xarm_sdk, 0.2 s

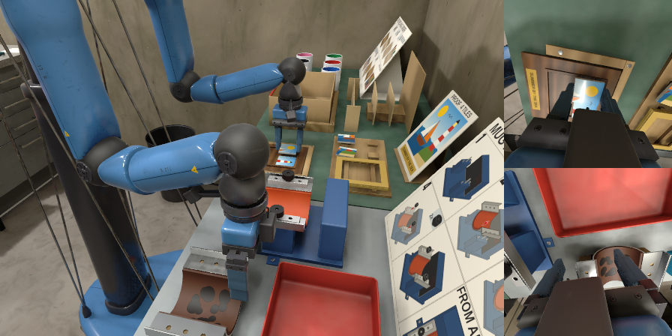R 423 -321 76, 0 0 -100, 0 -100 0, 94. L 426 200 35, 0 -1 -100, 100 -3 0, 51. Base. Camera 531 -711 521, -20 83 -52, 98 22 -3
right.set_servo_cartesian([423.3, -321.4, 76.0, -180.0, 0.0, 0.0])
right.set_gripper_position(850)
left.set_servo_cartesian([425.6, 200.1, 35.2, -179.8, 0.3, 88.1])
left.set_gripper_position(464)
base.move(0.0, 0.0, 0.0)

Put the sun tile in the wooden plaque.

left.set_servo_cartesian([425.4, 199.2, 33.0, -179.8, 0.3, 87.6])
left.set_gripper_position(437)
